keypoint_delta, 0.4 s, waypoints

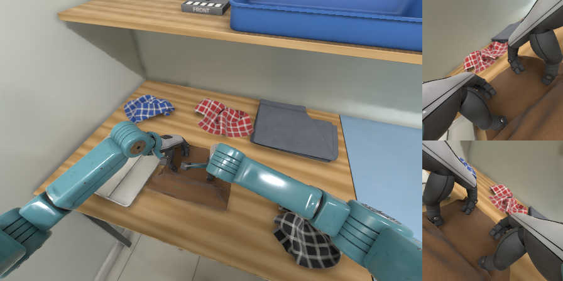R 0 526 338, -19 98 1, 19 3 98, 52, tips 15 13 124, 21 81 126, 4 80 125. L -105 526 371, 16 98 -9, -41 -2 -91, 53, tips 15 -13 124, 21 -81 125, 4 -81 125. Base. Head 9 49. Camera 1323, 0 75 66, 100 0 0

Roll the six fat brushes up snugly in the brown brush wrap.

R499502497498499486502500511t500494500i500506500m500512501 L499501497496500487505502509t500506500i500495500m500491500
